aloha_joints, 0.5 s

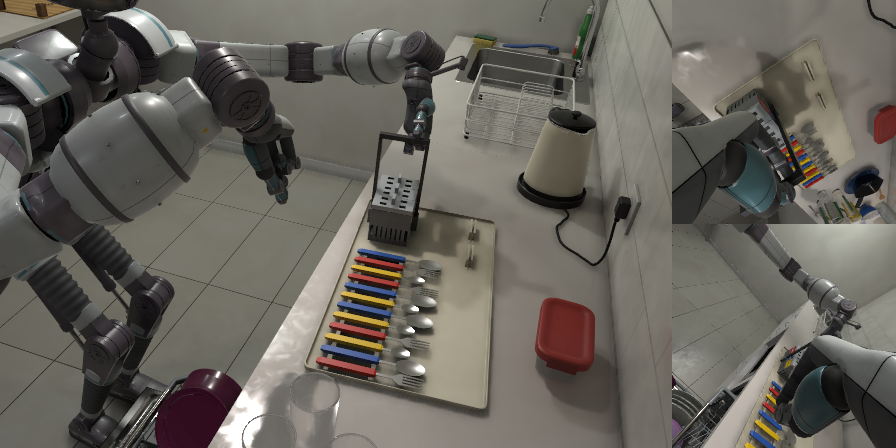R joints 116 59 -56 105 114 -83 -50, 671 -231 1174, 27 3 -96, -9 100 0, 0, tips 21 49 152, 25 66 155, 9 55 86. L joints 105 51 -56 87 117 -76 129, 825 167 1133, 12 -99 -2, -2 -3 100, 6, tips 22 -44 153, 30 -71 154, 6 -71 154. Torso joints 379. Base. Camera 1009 -1040 1699, -23 80 -56, 94 32 7
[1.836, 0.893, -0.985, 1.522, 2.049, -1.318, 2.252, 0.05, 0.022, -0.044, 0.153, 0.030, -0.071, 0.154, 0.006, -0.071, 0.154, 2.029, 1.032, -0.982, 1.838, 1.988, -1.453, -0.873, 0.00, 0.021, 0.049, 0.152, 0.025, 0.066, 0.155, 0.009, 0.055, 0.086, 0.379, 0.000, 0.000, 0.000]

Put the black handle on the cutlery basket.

[1.817, 0.895, -0.985, 1.526, 2.044, -1.307, 2.241, 0.00, 0.024, -0.065, 0.145, 0.029, -0.057, 0.149, 0.007, -0.063, 0.151, 2.029, 1.032, -0.982, 1.838, 1.988, -1.453, -0.873, 0.00, 0.021, 0.052, 0.152, 0.026, 0.063, 0.154, 0.009, 0.055, 0.086, 0.379, 0.000, 0.000, 0.000]
